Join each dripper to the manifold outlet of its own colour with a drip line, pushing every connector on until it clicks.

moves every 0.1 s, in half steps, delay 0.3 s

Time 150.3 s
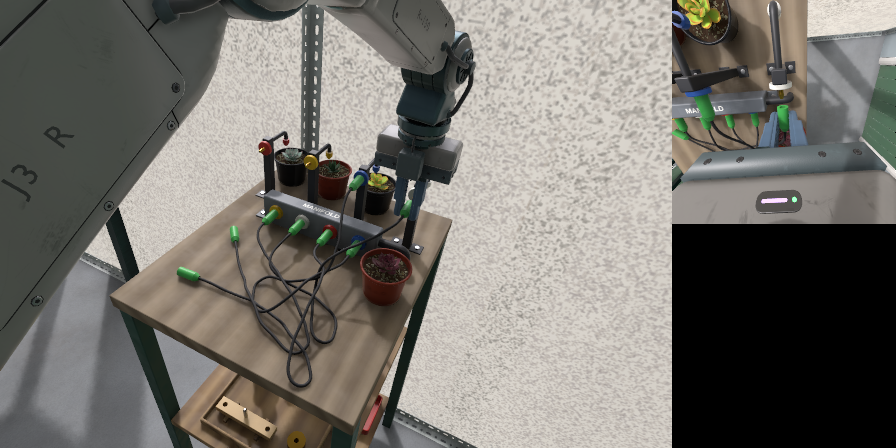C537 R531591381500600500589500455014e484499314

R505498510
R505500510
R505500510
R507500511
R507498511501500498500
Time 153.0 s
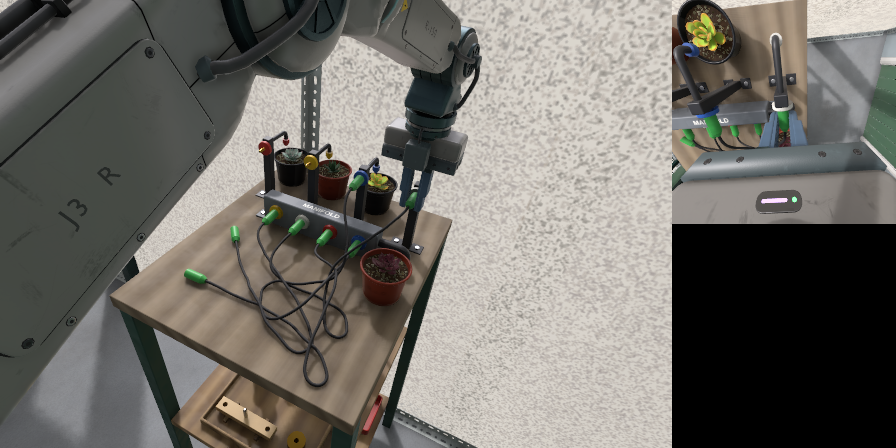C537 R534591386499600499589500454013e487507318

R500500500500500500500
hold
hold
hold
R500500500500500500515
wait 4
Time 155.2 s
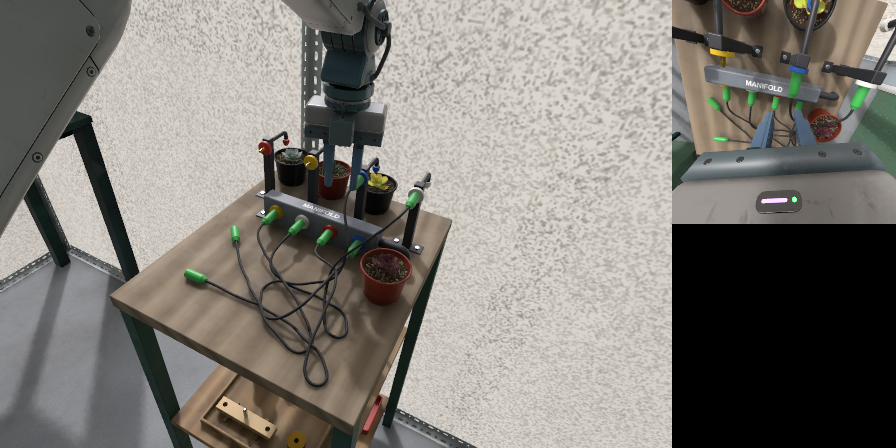C537 R499584389500600499599500488028e467490315

R381532512500466500500
R405558510500472500500
R439586508500482500500
R468594502500490500500
R490578501
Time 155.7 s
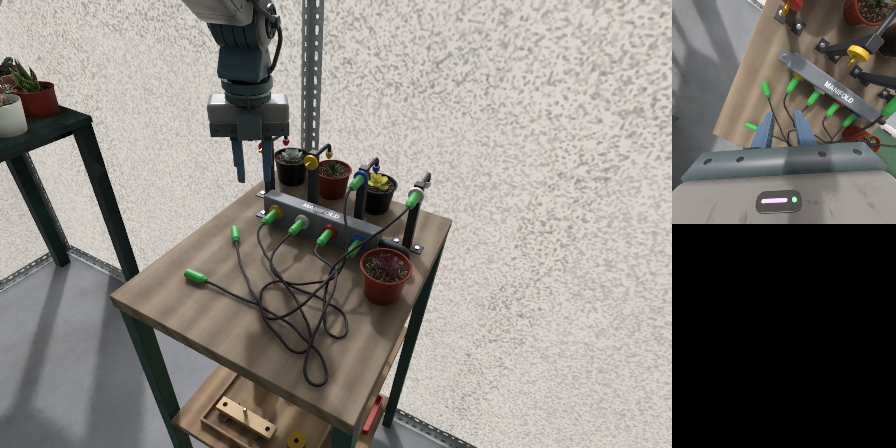C537 R466589392501600499598500521028e455489317

R499552502
R500524500502500501500
hold
hold
hold
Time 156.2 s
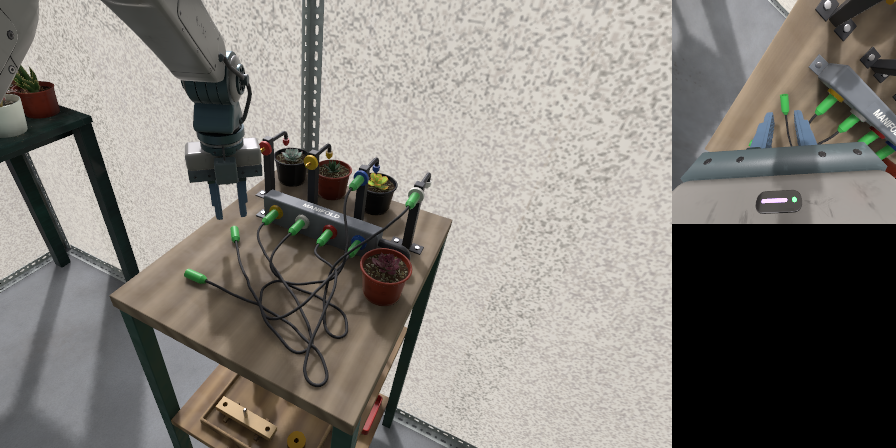C537 R460607393501600499596500527028e454496323

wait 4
R503514499500500500495
R503530499
R504544500500502500500
R503548499502502501500
R503540499
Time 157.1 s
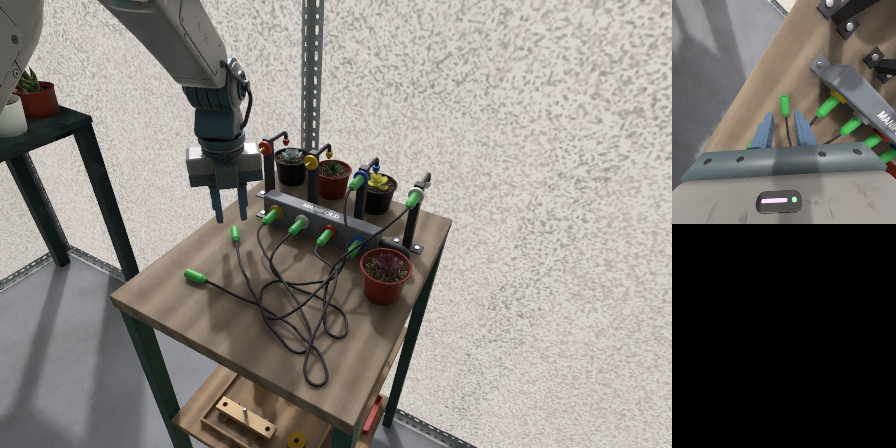C537 R460609393500600499596500527024e455497324

R501528498
R500514500
hold
hold
R500500500500500500476
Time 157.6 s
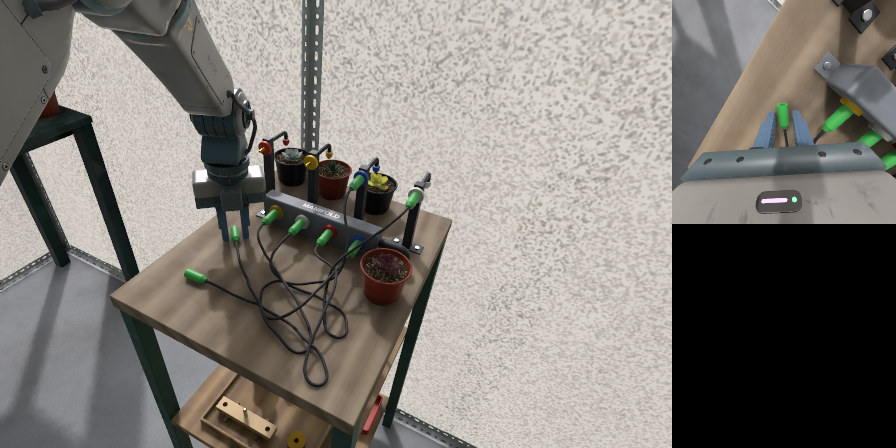C537 R460618393500600500596500527023e455502326

hold
hold
hold
hold
hold
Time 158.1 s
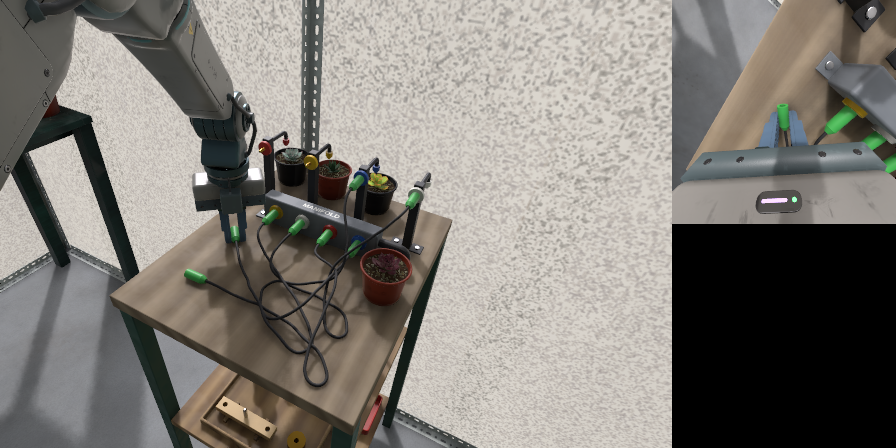C537 R460618393500600500596500527014e455502326

R504478500500502500500
R512452503500510500500
R533418508500530500500
R556400512500550500500
R580398518500572500500
R593410521500584500500
R588436525502576501500
R570458528502556501500
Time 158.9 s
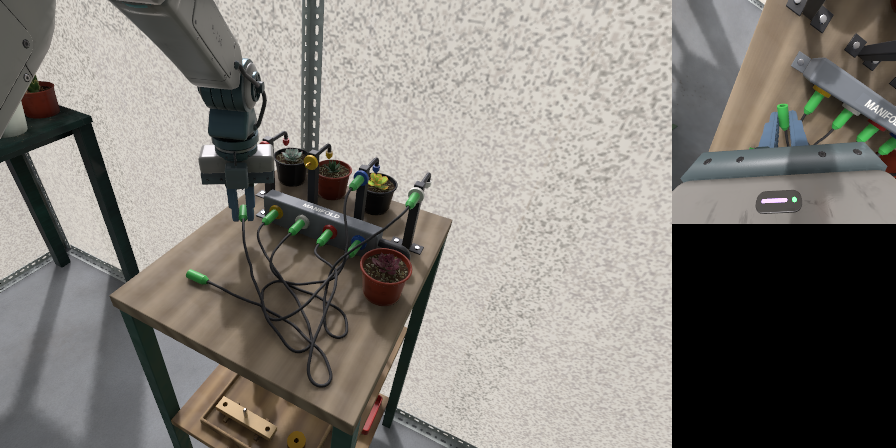C537 R468602395500600500600500502014e457495321

R548486529500532500500
R528504531
R511512521
hold
hold
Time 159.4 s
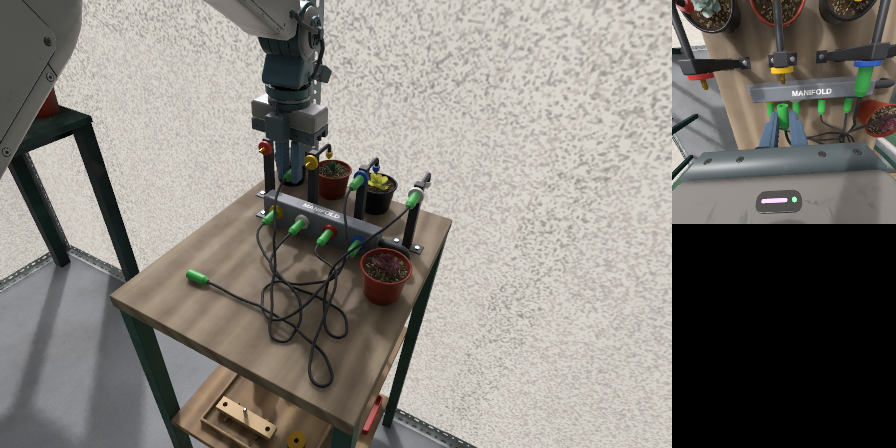C537 R486590401500600500588500453014e461500324

hold
R500500500
hold
hold
hold
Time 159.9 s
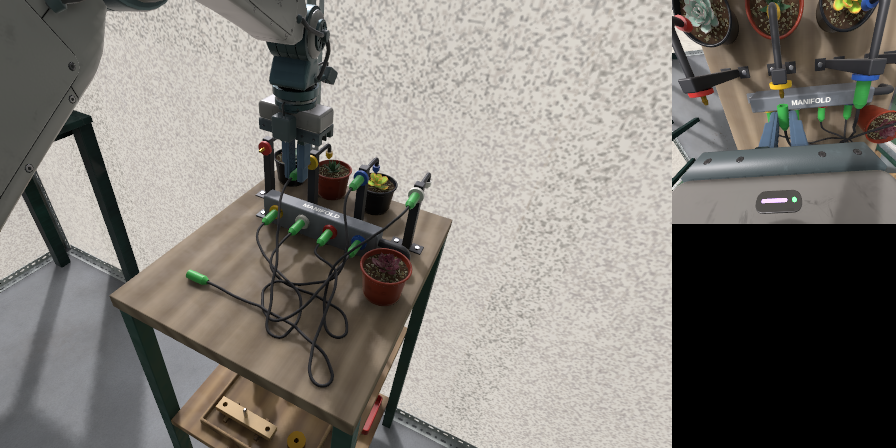C537 R487591403500600500589500454014e462501325

hold
R502500501500502500500
R502500504
R506500506
R506500509
R505500510
R505500510
R505500510
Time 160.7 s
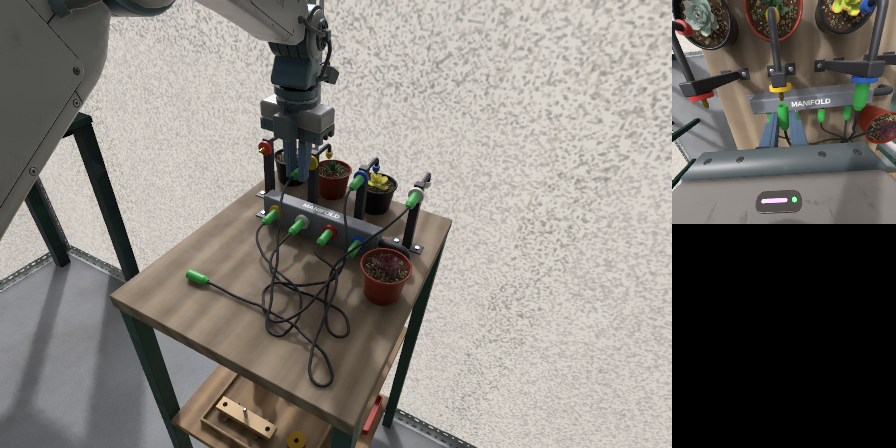C537 R488591404500600500588500453014e462502325

R507500511
R507500511
R507500511503500499500
R508500514
R509500517504500498500
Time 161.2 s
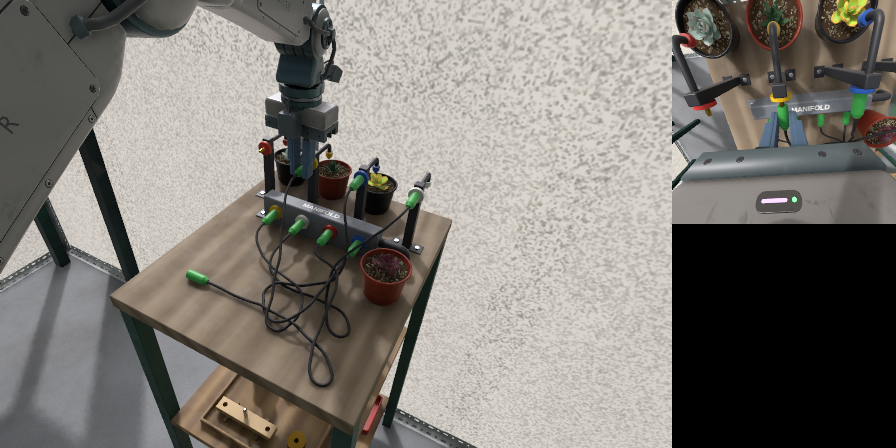C537 R489591407500600500588500453014e463506327

R510500518
R513500522505500496500
R513500524507500497500
R516500528
R516500531509500496500
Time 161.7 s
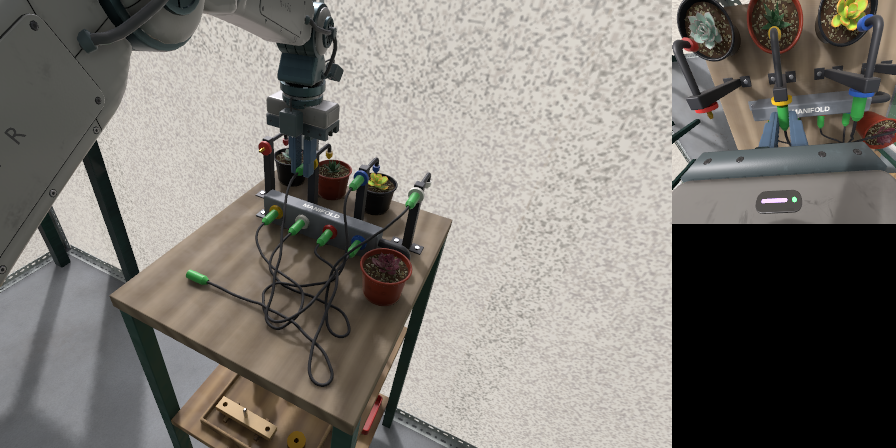C537 R489591408500600500588500453014e464508328

R515500530
R517500534
R501504505500500500500
hold
hold
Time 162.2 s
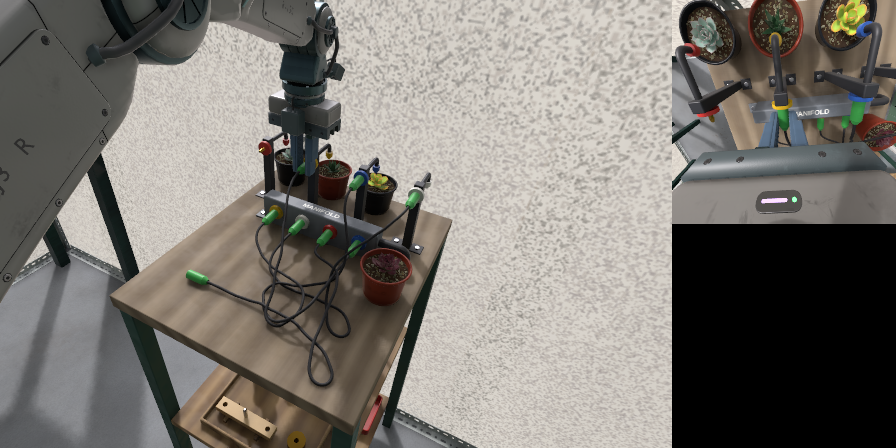C537 R490591409500600500588500453015e464511329

hold
hold
R500504500
hold
R498504496
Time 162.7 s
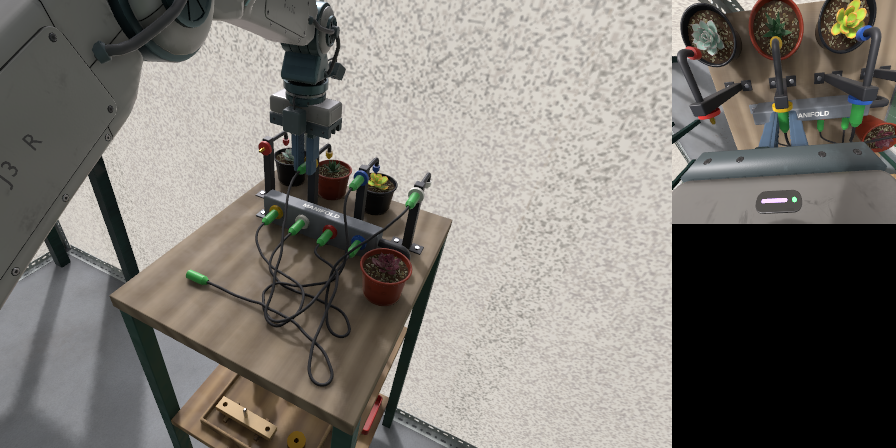C537 R490591410500600500588500453014e464509329

R495504492497500501500
hold
hold
R498498499500500500500
hold
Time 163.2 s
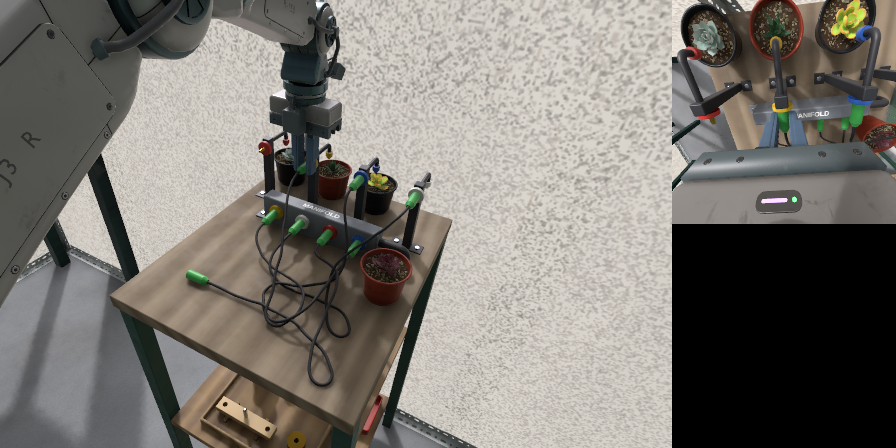C537 R490591410500600500588500453014e464509328

hold
hold
R500500500
hold
hold
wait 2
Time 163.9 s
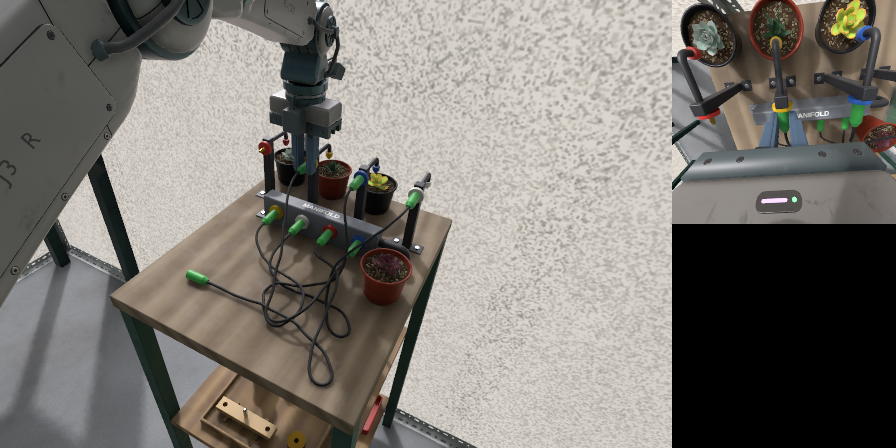C537 R490591410500600500588500453014e464509329

R498500499500500500514
hold
hold
hold
hold
hold
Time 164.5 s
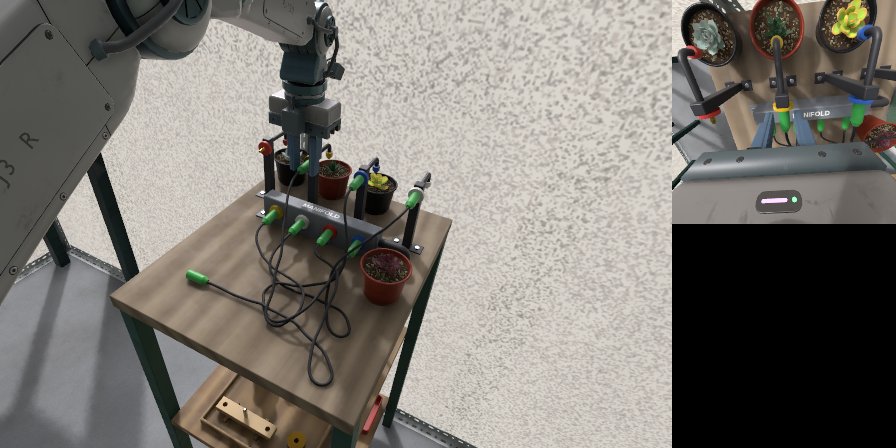C537 R490591410500600500589500453028e464509329

R497484493497498501500
R490470485497492501500
R474462470499474502500
R455470454500454500500
R435480433500428500500
R421492418498408499500
R412498405498398499500
R409500403498394499500
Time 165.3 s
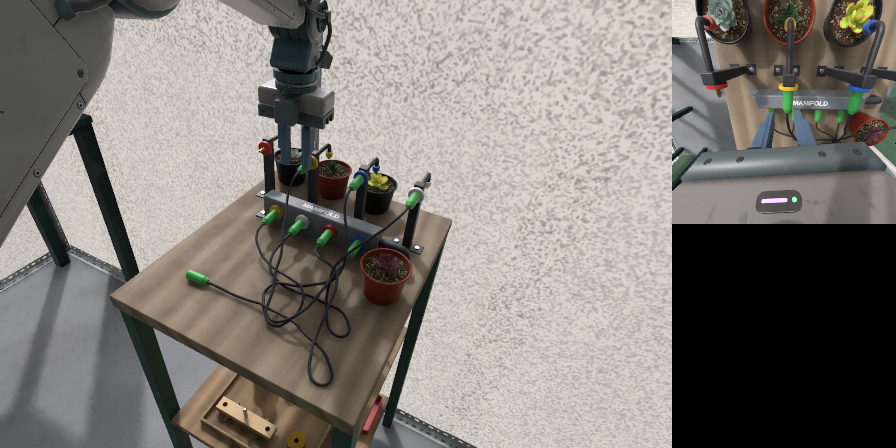C537 R484585402500600499597500475028e460495321

R409504403497394501500
R412510405497396501500
R423534419499410502500
R435560433500426500500
R459586456498452499500
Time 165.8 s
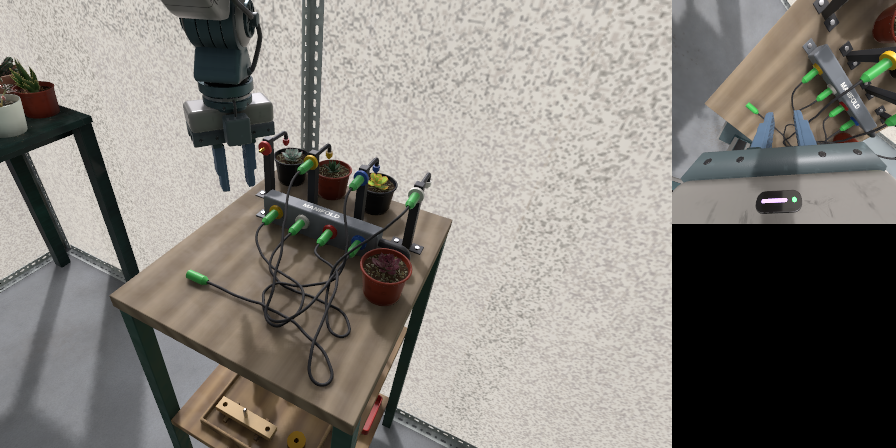C537 R462584379501600499580500560028e456477304

R478596478498474499500
R492580493
R498552499
R500524500
R501508498
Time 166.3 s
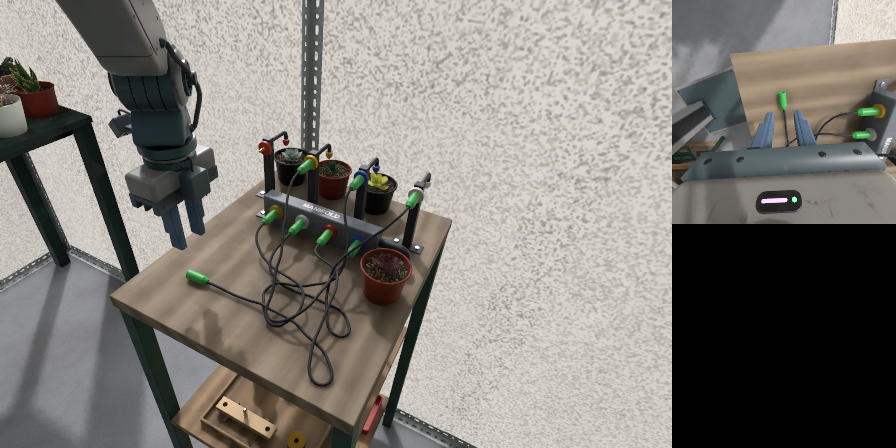C537 R450602366502600499543500590028e455480308

hold
hold
hold
hold
hold
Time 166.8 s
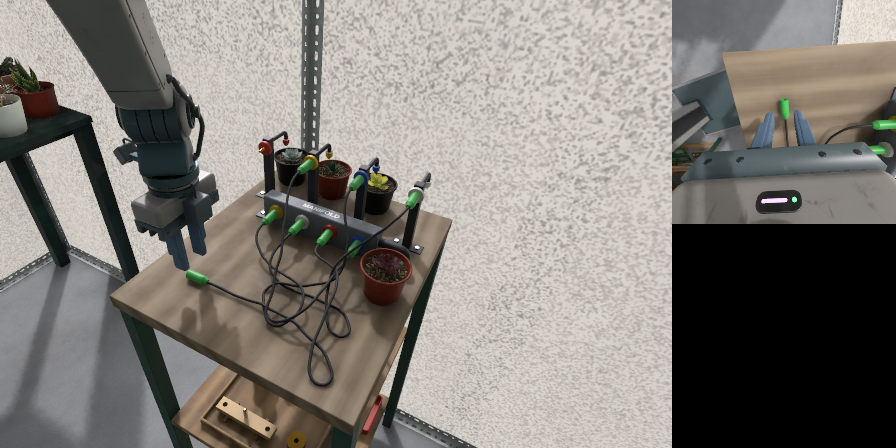C537 R450607366502600499543500590028e455481310

hold
R504514500501500503496
R508528498
R511544497501502503500
R507548497
R504542498
R500528500
R500514500
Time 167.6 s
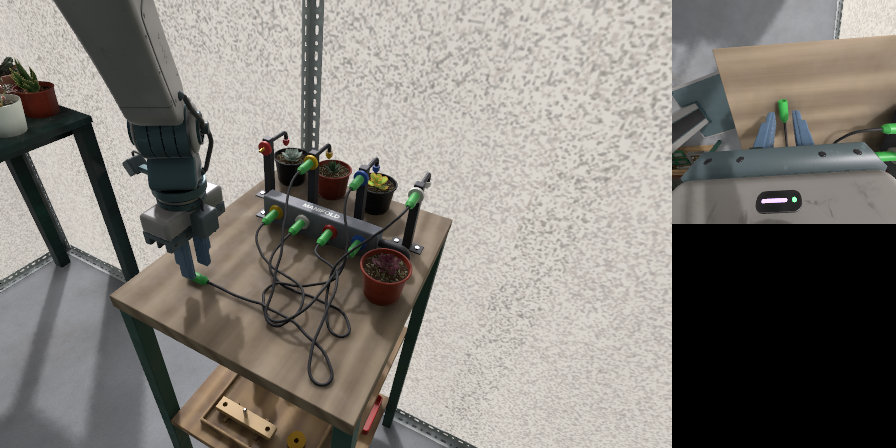C537 R452614366500600500544500590024e457485313

hold
hold
R502500501500500500476
hold
hold
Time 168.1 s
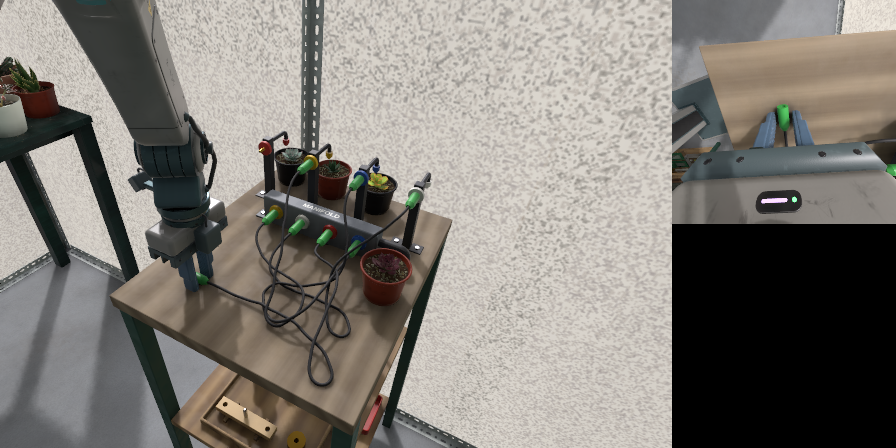C537 R452618366500600500544500590024e457487315

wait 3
R500484500500502500500
R501466505500506500500
R506440520499522502500
R510428538496540502500
R515430560494562506500
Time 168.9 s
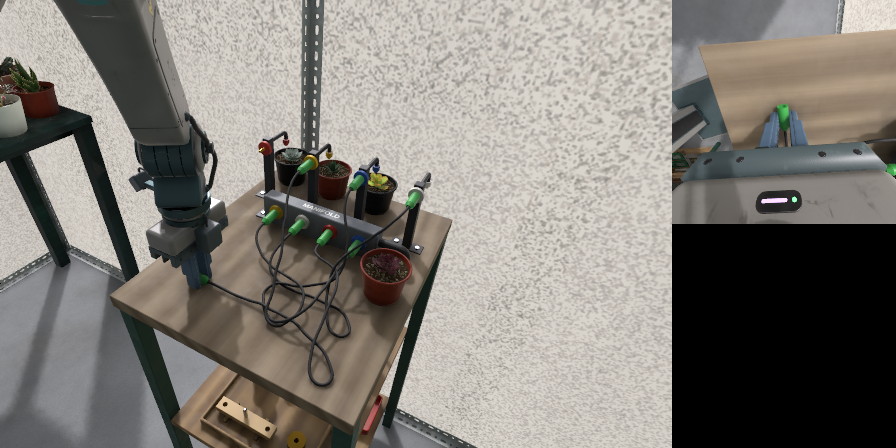C537 R452616366500600500545500589014e457486314

R517444576493580508500
R521456585495592509500
R521460590497594510500
R521460592498594511500
R521462592500594512500
